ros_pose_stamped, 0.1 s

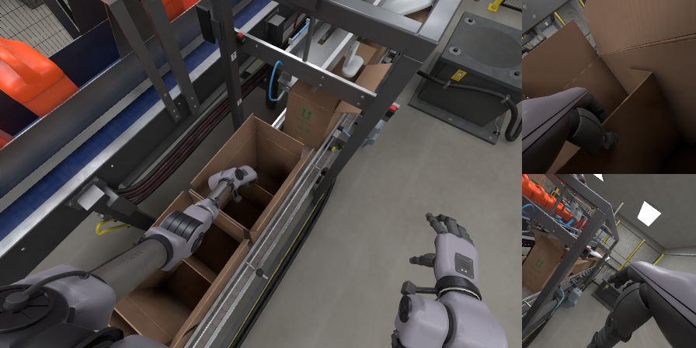R 460 -302 713, 43 0 -90, 90 0 43, 96, tips 15 -12 123, 26 105 124, 5 106 125, -16 106 122, -40 102 103. L 542 234 316, 10 -5 -99, -91 41 -11, 1, tips 16 -38 124, 21 -56 125, 5 -52 125, -11 -49 122, -29 -50 109. Base. Head 26 66. Camera 214 26 1289, 37 18 -91, 43 -90 0
right_pose: {position: {x: 0.4603, y: -0.3015, z: 0.7130}, orientation: {x: 0.690, y: 0.690, z: 0.155, w: 0.155}}
right_gripper: {position: 0.0960}
right_thumb: {thumb_x: 0.0151, thumb_y: -0.0121, thumb_z: 0.1230}
right_index: {index_x: 0.0259, index_y: 0.1055, index_z: 0.1244}
right_middle: {middle_x: 0.0050, middle_y: 0.1064, middle_z: 0.1253}
right_ring: {ring_x: -0.0161, ring_y: 0.1062, ring_z: 0.1217}
right_little: {little_x: -0.0397, little_y: 0.1021, little_z: 0.1032}
left_pose: {position: {x: 0.5422, y: 0.2343, z: 0.3158}, orientation: {x: -0.542, y: 0.838, z: -0.047, w: 0.028}}
left_gripper: {position: 0.0009}
left_thumb: {thumb_x: 0.0156, thumb_y: -0.0383, thumb_z: 0.1240}
left_index: {index_x: 0.0212, index_y: -0.0563, index_z: 0.1254}
left_middle: {middle_x: 0.0050, middle_y: -0.0521, middle_z: 0.1254}
left_ring: {ring_x: -0.0109, ring_y: -0.0485, ring_z: 0.1215}
left_little: {little_x: -0.0286, little_y: -0.0498, little_z: 0.1093}
base: {forward: 0.0000, left: 0.0000, turn_left: 0.000}
head: {pan: 0.450, tilt: 1.151}

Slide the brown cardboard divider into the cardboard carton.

right_pose: {position: {x: 0.4606, y: -0.3013, z: 0.7130}, orientation: {x: 0.690, y: 0.690, z: 0.155, w: 0.155}}
right_thumb: {thumb_x: 0.0150, thumb_y: -0.0120, thumb_z: 0.1231}
right_index: {index_x: 0.0259, index_y: 0.1054, index_z: 0.1244}
right_middle: {middle_x: 0.0050, middle_y: 0.1063, middle_z: 0.1253}
right_ring: {ring_x: -0.0161, ring_y: 0.1062, ring_z: 0.1218}
right_little: {little_x: -0.0397, little_y: 0.1020, little_z: 0.1032}
left_pose: {position: {x: 0.5421, y: 0.2341, z: 0.3158}, orientation: {x: -0.542, y: 0.838, z: -0.047, w: 0.028}}
left_gripper: {position: 0.0074}
left_thumb: {thumb_x: 0.0156, thumb_y: -0.0338, thumb_z: 0.1240}
left_index: {index_x: 0.0217, index_y: -0.0608, index_z: 0.1254}
left_middle: {middle_x: 0.0050, middle_y: -0.0587, middle_z: 0.1254}
left_ring: {ring_x: -0.0114, ring_y: -0.0540, ring_z: 0.1215}
left_little: {little_x: -0.0301, little_y: -0.0558, little_z: 0.1093}
base: {forward: -0.0002, left: 0.0001, turn_left: 0.000}
